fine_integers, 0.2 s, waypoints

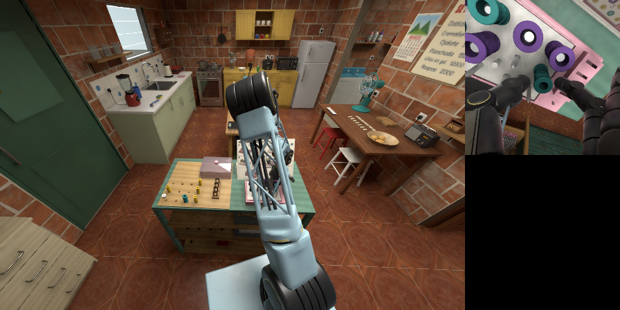R 556 -258 970, 3 -8 -100, 22 -97 9, 37, tips 0 -31 176, 30 114 166, 0 29 178, -30 112 167. Base. Head -15 41. Camera 22 181 1766, 73 -20 -65, -27 -96 0
55619,-25804,96988,30393,3339,245,3730,0,-3145,17564,3034,11388,16609,0,2915,17799,-3034,11199,16659,0,0,0,-2685,7083

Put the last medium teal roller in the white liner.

55648,-25755,98338,30394,3339,245,3844,0,-3179,17555,3034,12005,16092,0,2948,17776,-3034,12296,15814,-15,0,4,-2618,7096
